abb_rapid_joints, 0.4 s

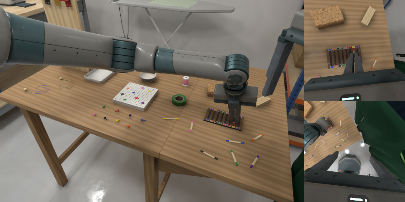R joints 97 15 -86 82 -85 97 -113, 656 -26 300, 0 0 -100, 0 -100 0, 128. L joints 61 24 -67 71 43 -78 86, 800 214 25, 36 10 -93, 64 -75 17, 5. Torso joints 753. Camera 272 -188 557, 33 72 -61, 91 -42 -1
T_ROB_R: MoveAbsJ [96.8,15.3,-86.1,81.6,-84.5,96.5,-113.0], vmax, fine, tool0;
T_ROB_R: g_MoveTo 128.0;
T_ROB_L: MoveAbsJ [61.1,24.3,-67.4,70.6,43.4,-77.7,85.5], vmax, fine, tool0;
T_ROB_L: g_MoveTo 4.6;
Set_torso [752.8];

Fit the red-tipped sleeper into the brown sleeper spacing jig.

T_ROB_L: MoveAbsJ [64.5,18.9,-67.6,58.3,49.4,-82.3,77.0], vmax, fine, tool0;
T_ROB_L: g_MoveTo 0.0;
